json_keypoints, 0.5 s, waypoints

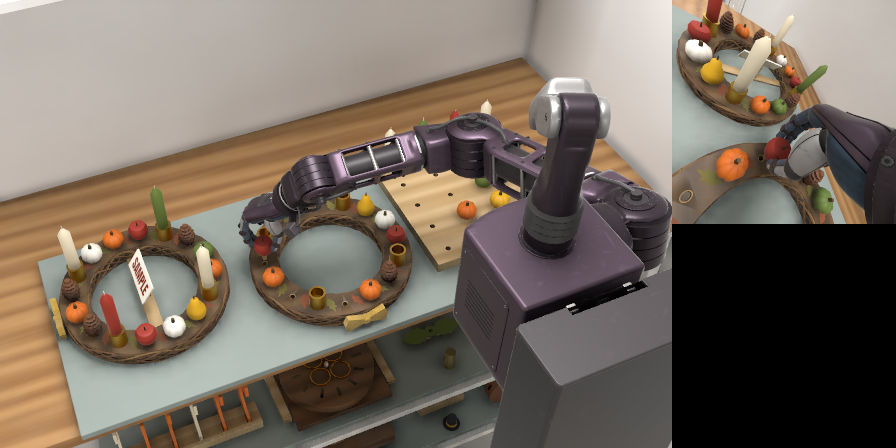R 487 238 960, 0 0 -100, 71 71 0, 27, tips 13 19 105, 19 59 105, 6 59 105, -8 36 47, -18 35 42. Base. Camera -514 516 2074, 64 -27 -72, -40 -92 -1
{"arm": {"points": [486.3, 237.7, 1079.7, 470.1, 221.6, 959.6, 503.2, 254.7, 959.8], "thumb": [13.4, 19.2, 104.5], "index": [19.4, 58.6, 105.4], "middle": [5.6, 58.8, 105.1], "ring": [-8.1, 35.7, 47.0], "little": [-18.4, 35.2, 42.4]}, "base": [0.0, 0.0, 0.000]}

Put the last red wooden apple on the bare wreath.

{"arm": {"points": [486.4, 237.9, 1074.0, 475.6, 227.3, 953.9, 497.9, 249.5, 954.1], "thumb": [14.4, 36.7, 99.5], "index": [18.2, 49.2, 102.3], "middle": [5.6, 51.8, 103.1], "ring": [-8.3, 35.1, 47.6], "little": [-18.0, 34.8, 42.6]}, "base": [0.0, 0.1, 0.000]}
